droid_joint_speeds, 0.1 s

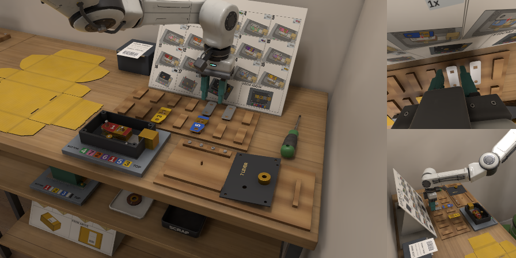R joints -26 55 71 48 -52 -79 -24, 911 -36 892, 0 0 -100, 8 -100 0, 38. Torso joints 609. Base. Camera 155 -299 1368, 74 31 -60, 41 -91 4

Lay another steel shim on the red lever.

[0.08, -0.03, -0.03, -0.17, 0.01, 0.11, 0.07, 0.60, -0.001, 0.000, 0.000, 0.00]
